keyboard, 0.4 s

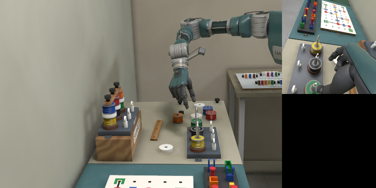R 167 468 1362, 30 94 -16, -46 0 -89, 45, tips 15 6 125, 15 88 126, 6 43 73, -10 40 63, -22 39 58. Base. Camera 620, -2 30 95, 100 6 0

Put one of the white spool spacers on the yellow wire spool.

> a57 f35 s51 ring 0 0 3 little 0 0 1
